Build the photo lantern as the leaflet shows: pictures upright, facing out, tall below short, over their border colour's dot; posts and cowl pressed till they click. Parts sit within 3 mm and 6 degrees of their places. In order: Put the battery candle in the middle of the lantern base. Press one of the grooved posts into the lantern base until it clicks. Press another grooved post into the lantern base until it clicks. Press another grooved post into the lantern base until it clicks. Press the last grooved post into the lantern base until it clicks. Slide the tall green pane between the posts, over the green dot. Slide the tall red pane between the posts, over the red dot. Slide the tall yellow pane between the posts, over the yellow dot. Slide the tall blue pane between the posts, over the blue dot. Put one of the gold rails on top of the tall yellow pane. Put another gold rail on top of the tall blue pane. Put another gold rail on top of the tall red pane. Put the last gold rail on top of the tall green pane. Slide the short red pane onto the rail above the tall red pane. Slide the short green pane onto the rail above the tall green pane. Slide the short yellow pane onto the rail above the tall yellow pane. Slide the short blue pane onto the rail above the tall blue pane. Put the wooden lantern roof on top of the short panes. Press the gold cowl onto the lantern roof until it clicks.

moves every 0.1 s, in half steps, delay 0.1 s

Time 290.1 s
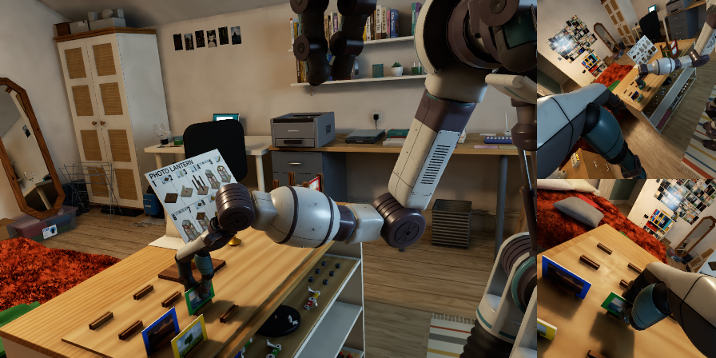C515 R448627479499600499412500548000t522550652i533567654m509567654e576603507 L524499325500600500558500419119t522514652i530370654m506370654e638474265

R500476500
R500486502
R500496500
hold
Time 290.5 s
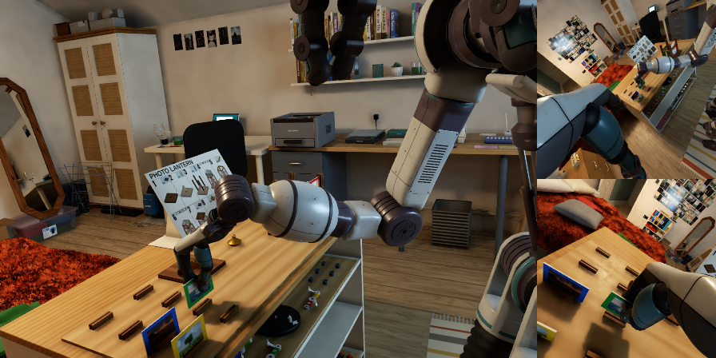C515 R448623479499600499412500548000t522550652i533567654m509567653e575602508 L524499325500600500558500419119t522514652i530370654m506370654e638474265

hold
R500498502
hold
R505492509502504500500
R510486517502508500500
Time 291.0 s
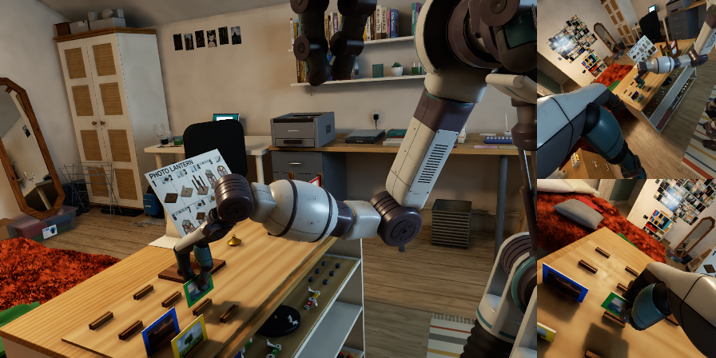C515 R448623479499600499412500548000t522550652i533567654m509567653e575602508 L524499325500600500558500419119t522514652i530370654m506370654e638474265

R521470535502518500500
R533456553502526500500
R543440570502534498500
R548434579502538498500
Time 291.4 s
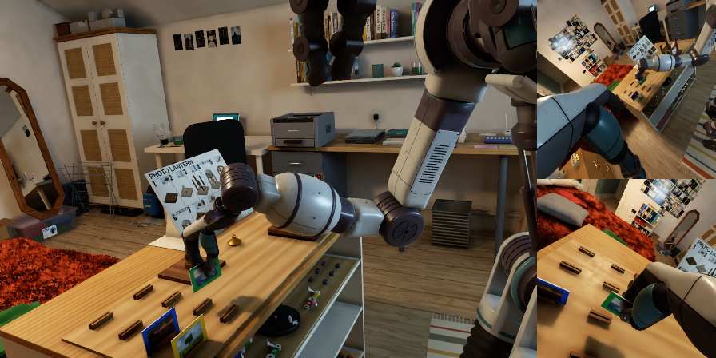C515 R453616487499600500420499560000t522550652i533567654m510567653e576602508 L524499325500600500558501419119t522514652i530370654m506370654e638474265

R549430583504540499500e500496516
R551432584504540497500e495494520
R551430586504540497500e489492521
R549430583504540497500
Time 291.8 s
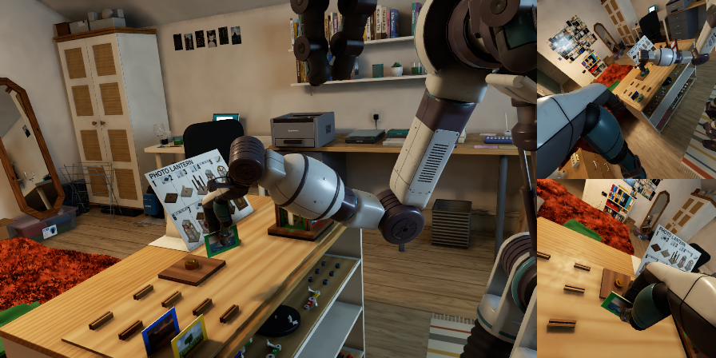C515 R463602504499600502439498579000t522550652i533567654m510567653e578602511 L524499325500600500558501419119t522514652i530370654m506370654e638474265

R544436577504536497500e483498490
R539440570504534499500e478514422
R542442566504534499500e469520371
R547440571504536497500e455510359
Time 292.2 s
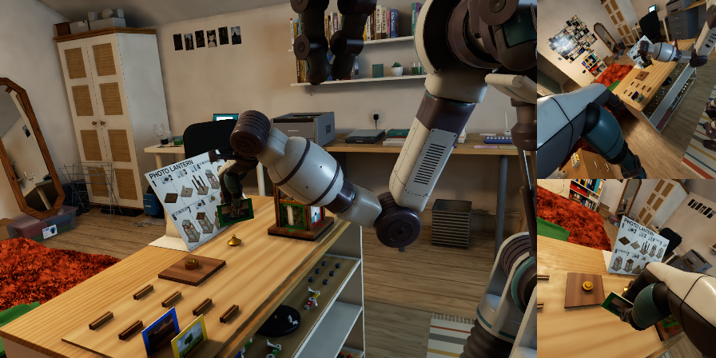C515 R472589520500600503461497592000t522550652i533567654m510567653e575602507 L524499325500600500558500419119t522514652i530370654m506370654e638474265

R550436579504540497500e445492386
R553444586504540497500e444484420
R556460592507540495500e454484455
R560478597507540495500e468488486
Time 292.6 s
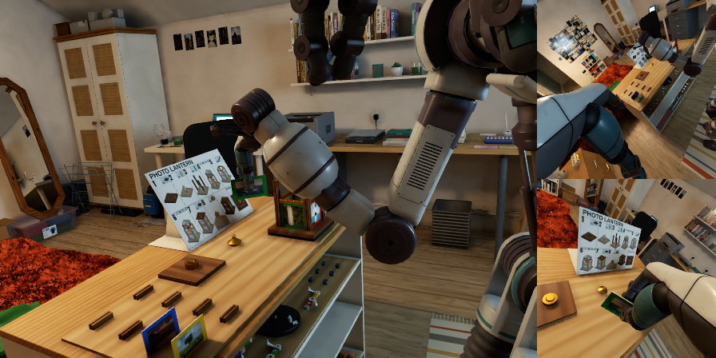C515 R482577536502600503486497599000t522550652i533567654m510567653e565602483 L524499324500600500558501419119t522514652i530370654m506370654e638474265

R559488601506542497500e479490509
R561496603506542497500e485492522
R563500603506540497500e488494531
R563500603504540497500e487494537
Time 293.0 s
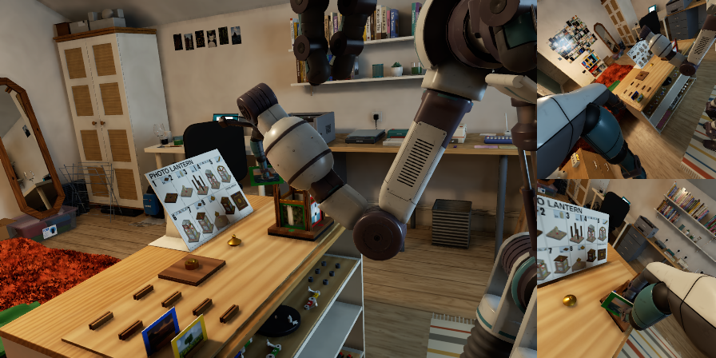C515 R495575556505600505515494599000t522550652i533567654m510567653e560600483 L524499325500600500558501419119t522514652i530370654m506370654e638474265

R560500605504540499500e485490538
R559500603506538499500e474484525
R552508590504534497500e473486508
R540516566504526497500
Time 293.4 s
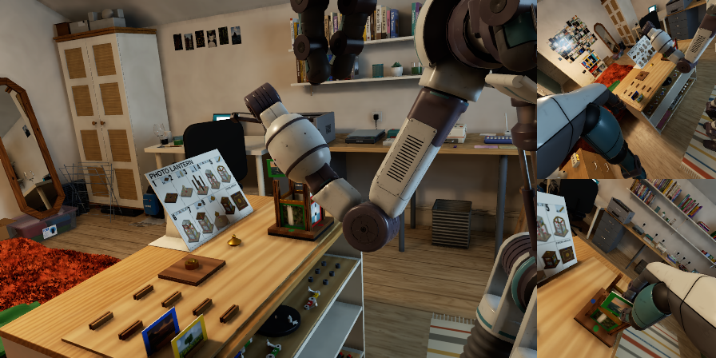C515 R507575577507600505541492591000t522550652i533567654m510567653e556598489 L524499325500600500558501419119t522514652i530370654m506370654e638474265

R525520542504516499500
R513520520504508499500
R505514507
hold
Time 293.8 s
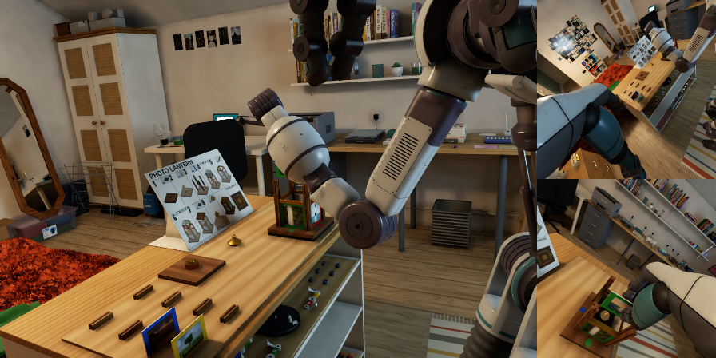C515 R512579584508599506550491586000t522550652i533567654m510567653e554597491 L524499325500600500558500419119t522514652i530370654m506370654e638474265

hold
hold
R500504500502498500500
R500508498
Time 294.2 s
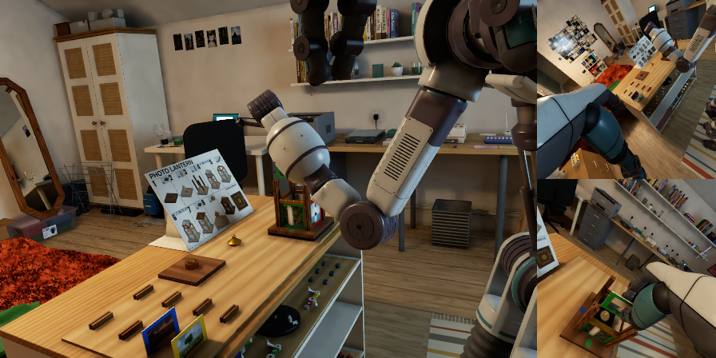C515 R512580584509599507550490586000t522550652i533567654m510567653e555597490 L524499325500600500558500419119t522514652i530370654m506370654e638474265

R500512498502498502500
R500512498
R498510500
R496508501
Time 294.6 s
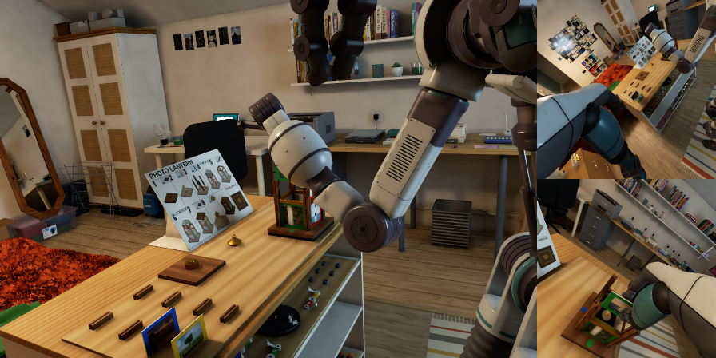C515 R512582584507599508549490587000t522550652i533567654m510567653e557598489 L524499325500600500558500419119t522514652i530370654m506370654e638474265

R496506501
R500508500502500502500
R502510500503500504500e518508498
R504512499505500509500e528512502
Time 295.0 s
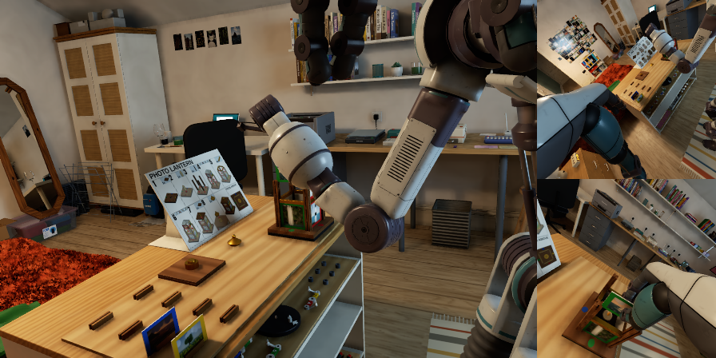C515 R511583584507599508549490587000t521550652i533567654m509567653e557599488 L524499325500600500558501419119t522514652i530370654m506370654e638474265

Re522510503
hold
hold
hold
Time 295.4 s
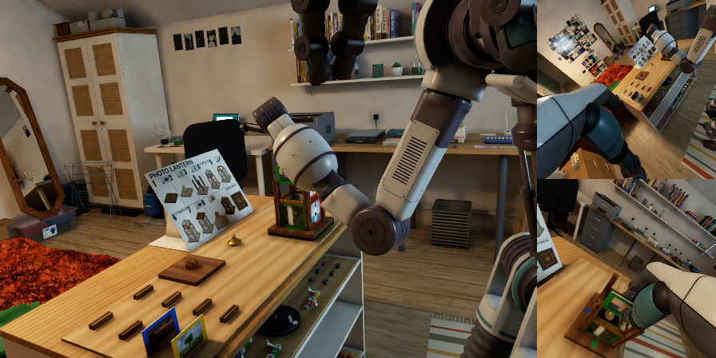C515 R512584584503599510549490586000t521550652i533567654m509567653e561600488 L524499325500600500558501419119t522514652i530370654m506370654e638474265

R500508498
R500520498e513506496
R500542500500502500500e532512500
R502558500e540516499
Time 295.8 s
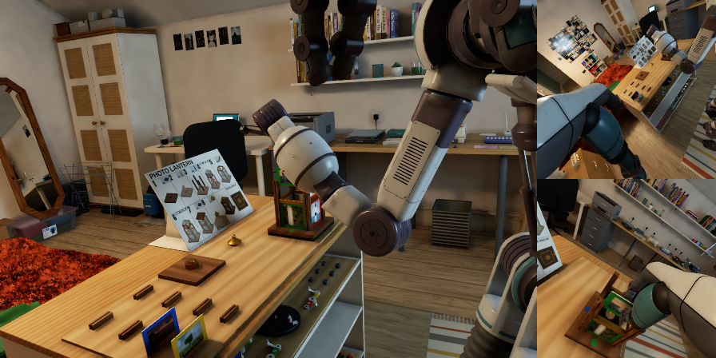C515 R512587584503599510550490586000t522550652i533567654m509567653e562601488 L524499325500600500558500419119t522514652i530370654m506370654e638474265

R502556500t502519493i498489496e544516504
R500546500e534514501
R500526502
R500518500
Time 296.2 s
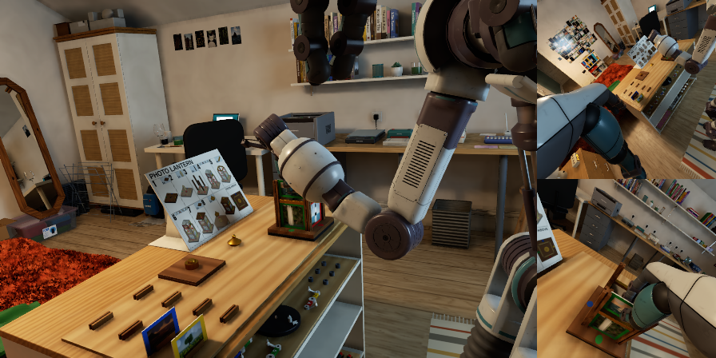C515 R512597584503599510550489586000t521550653i533566654m509567653e570604488 L524499325500600500558501419119t522514652i530370654m506370654e638474265

R500508498500500502500
hold
R500502500
hold
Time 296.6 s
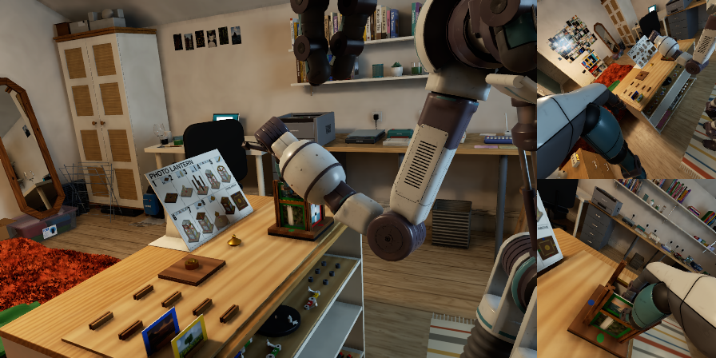C515 R512599584503599510550490586000t522550653i533567654m509567653e571604487 L524499325500600500558500419119t522514652i530370654m506370654e638474265

hold
hold
R500500500t501510497i499495498m499495498
Rt500499500i500499500m500499500
Ri500501500m500501500
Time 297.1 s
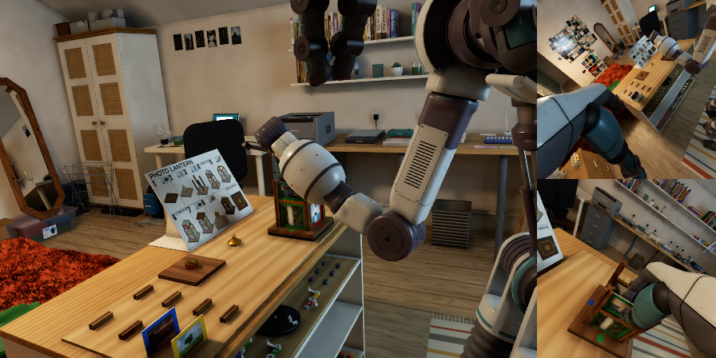C515 R512599584503599510550490586000t522548653i533567655m509567654e571604488 L524499325500600500558500419119t522514652i530370654m506370654e638474265

R500500500
Rt500500499i500501500m500501500
Rt500499500i500501500m500501500
Rt500495500i500505500m500505500
R500498500t500490501i500510500m500509500
R500490500m500509500
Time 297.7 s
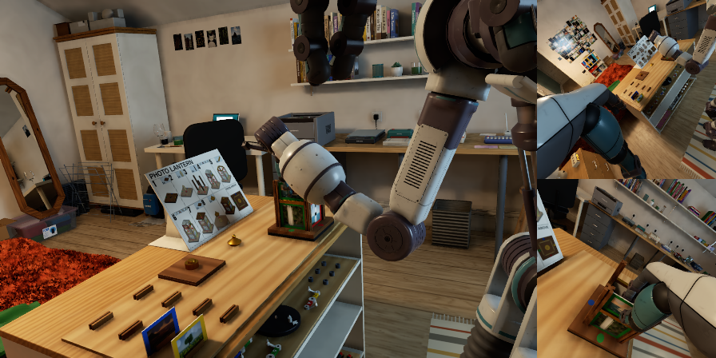C515 R512599584503599510550490586003t521546653i533570655m509570654e571604488 L524499325500600500558500419119t522514652i530370654m506370654e638474265

R500476500
R500458500t500498500m500503501
R500442500i501501500
R500432500e474486531
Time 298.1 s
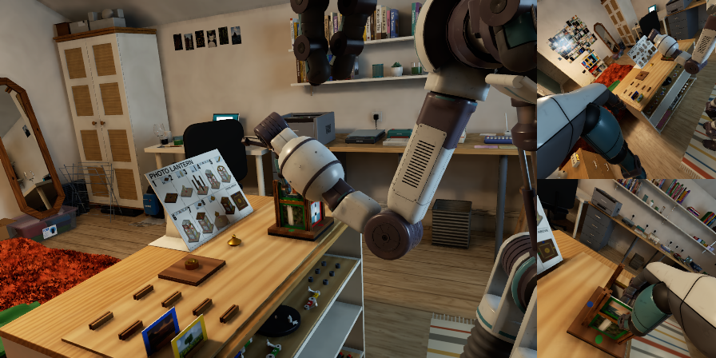C515 R512594584503599510550490586021t521537653i533579655m510579654e569603489 L524499325500600500558500419119t522514652i530370654m506370654e638474265

R498428498
R494438485500496498500
R486456468498490498500
R474482442498480498500
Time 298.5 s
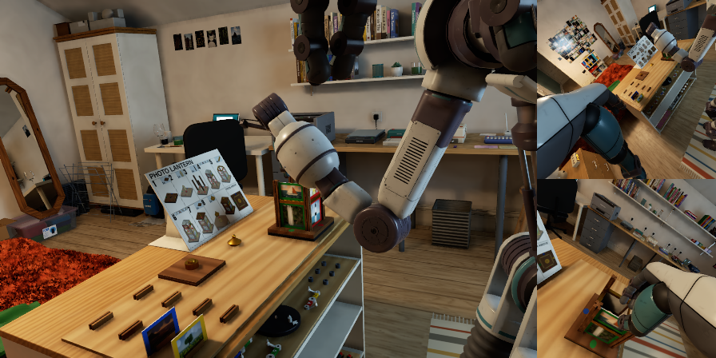C515 R511580583503599510549490586022t521537653i534579655m510580655e563600494 L524499325500600500558500419119t522514652i530370654m506370654e638474265

R464502421498474500500e514510457
R459516404498470500500e534518460
R455522397498468500500e540518469
R455524397496468499500e542518475
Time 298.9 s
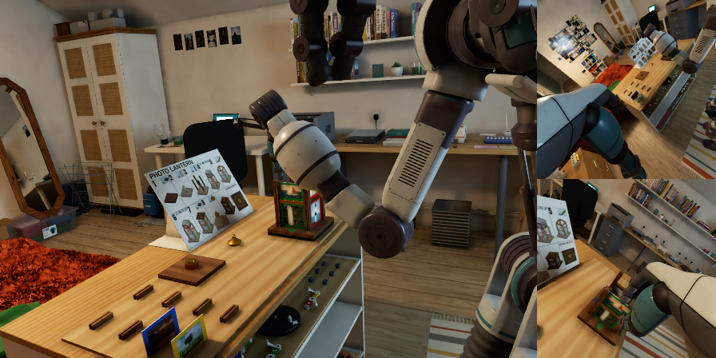C515 R505579568502599510534490593022t521537653i534579655m510580655e566602487 L524499325500600500558500419119t522514652i530370654m506370654e638474265

R455526397496468499500e539514481
R455524397496468499500e538512487
R456526395496466499500e534510486
R454524395496466499500e526508485
